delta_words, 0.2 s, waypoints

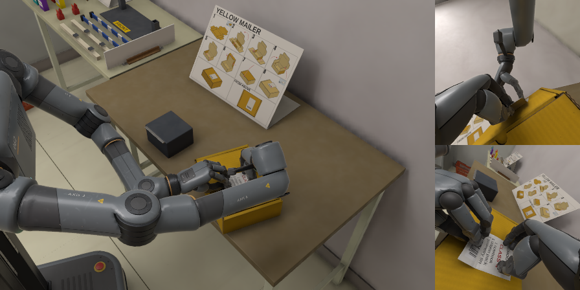R 91 923 764, 1 100 0, -15 0 99, 34, tips 17 21 123, 26 71 124, 6 72 124, -15 72 121. L 20 918 735, 74 61 28, -57 79 -22, 0, tips 17 -40 123, 24 -52 125, 6 -53 124, -13 -50 121. Base. Camera 1833, 0 72 69, 100 0 0

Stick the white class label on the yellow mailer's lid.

R down 8 near 1 tipaway 0 close 4t500505499i500498500m500500500r500500500 L right 1 down 1 tipaway 0t502489496i499508497m500504498r500502499 B500500500
